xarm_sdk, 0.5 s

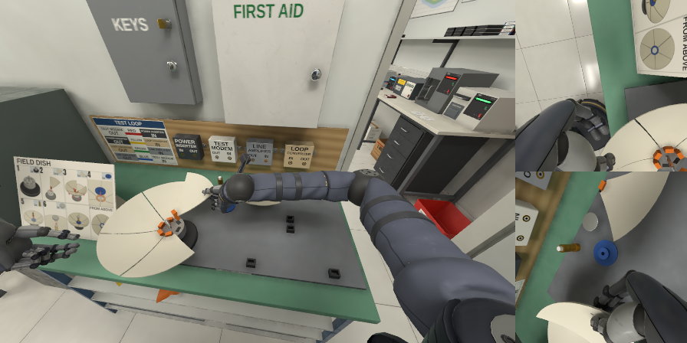R 598 16 1042, 61 75 -25, 19 -45 -87, 0, tips 15 39 124, 24 52 125, 7 52 124, -10 43 56, -22 42 50. L 507 365 1050, 4 -86 -50, 9 -50 86, 26, tips 15 -26 125, 23 -68 126, 7 -67 125, -10 -40 66, -21 -39 60. Base. Camera 134 -24 1468, 76 -24 -61, -30 -95 0
right.set_servo_cartesian([597.7, 15.5, 1042.4, -105.7, -24.7, -32.6])
right.set_gripper_position(0)
right.move_thumb(15.3, 39.1, 123.7)
right.move_index(23.9, 52.0, 124.9)
right.move_middle(7.0, 51.8, 124.5)
right.move_ring(-9.9, 43.0, 55.6)
right.move_little(-21.7, 41.7, 50.4)
left.set_servo_cartesian([507.2, 365.4, 1049.8, 120.1, 3.3, 4.8])
left.set_gripper_position(231)
left.move_thumb(15.1, -26.4, 124.7)
left.move_index(23.4, -67.7, 125.7)
left.move_middle(6.5, -67.3, 125.4)
left.move_ring(-9.8, -40.5, 66.2)
left.move_little(-21.4, -38.9, 59.7)
base.move(0.0, 0.0, 0.0)

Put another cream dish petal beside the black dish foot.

right.set_servo_cartesian([597.9, 16.8, 1032.8, -105.2, -24.8, -32.7])
right.move_thumb(17.1, 57.0, 116.5)
right.move_index(21.5, 44.6, 121.4)
right.move_middle(5.6, 43.5, 120.7)
right.move_ring(-10.2, 42.4, 55.9)
right.move_little(-21.0, 40.8, 51.0)
left.set_servo_cartesian([506.8, 364.4, 1050.4, 120.2, 3.3, 4.7])
left.set_gripper_position(232)
left.move_index(22.7, -67.1, 125.8)
left.move_middle(6.3, -67.8, 125.3)
left.move_ring(-9.9, -40.6, 66.0)
left.move_little(-20.7, -38.9, 59.2)
